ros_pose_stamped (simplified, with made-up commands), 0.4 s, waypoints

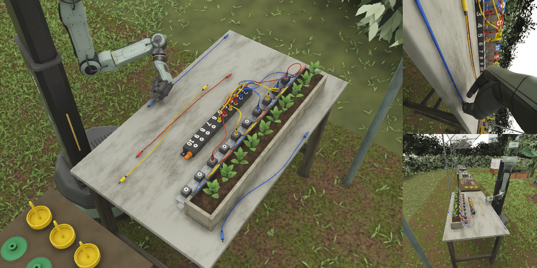R 275 -255 828, -73 -17 -66, 23 -97 0, 6, tips 19 38 149, 21 74 150, 8 53 90, -14 48 80. Base. Camera -341 -1541 2270, 36 52 -77, 83 -56 0
pose: {position: {x: 0.2754, y: -0.2545, z: 0.8284}, orientation: {x: 0.906, y: 0.104, z: -0.408, w: 0.049}}
gripper: {position: 0.0062}
thumb: {thumb_x: 0.0193, thumb_y: 0.0383, thumb_z: 0.1487}
index: {index_x: 0.0209, index_y: 0.0743, index_z: 0.1502}
middle: {middle_x: 0.0076, middle_y: 0.0529, middle_z: 0.0900}
ring: {ring_x: -0.0136, ring_y: 0.0483, ring_z: 0.0800}
base: {forward: 0.0000, left: 0.0000, turn_left: 0.000}

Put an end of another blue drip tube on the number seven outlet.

pose: {position: {x: 0.2764, y: -0.2533, z: 0.8134}, orientation: {x: 0.907, y: 0.105, z: -0.405, w: 0.046}}
gripper: {position: 0.0065}
thumb: {thumb_x: 0.0195, thumb_y: 0.0388, thumb_z: 0.1484}
index: {index_x: 0.0207, index_y: 0.0740, index_z: 0.1500}
middle: {middle_x: 0.0073, middle_y: 0.0522, middle_z: 0.0905}
ring: {ring_x: -0.0135, ring_y: 0.0483, ring_z: 0.0801}
base: {forward: 0.0002, left: 0.0000, turn_left: 0.000}
